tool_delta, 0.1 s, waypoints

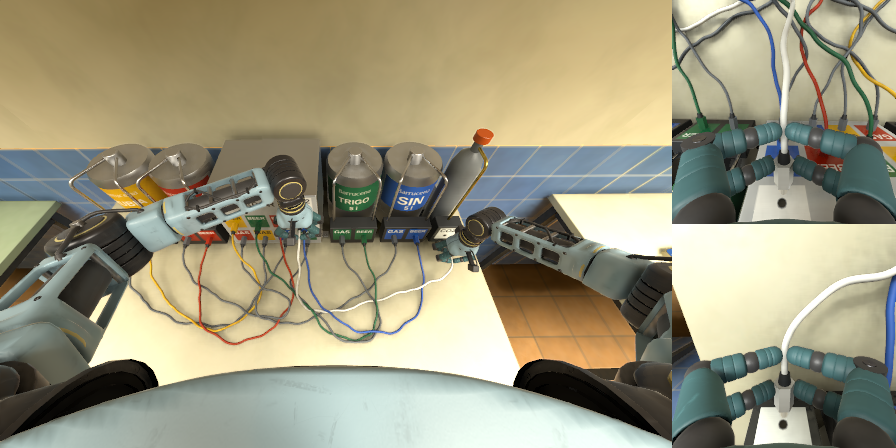R 377 687 325, 0 100 4, -100 0 -1, 2, tips 19 -9 108, 19 10 109, -19 15 108, -19 -15 107. L -99 529 320, -1 100 4, -100 -1 -2, 1, tips 19 8 109, 19 -9 108, -19 -15 108, -19 15 108. Base. Head 0 56. Camera 717, 0 83 56, 100 0 0

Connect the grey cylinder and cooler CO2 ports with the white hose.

R482498503500500497498t500506496i500490493m500492495r500508495 L482498500500500500499t500495497i500509494m500508495r500491495 B500500500 E498496
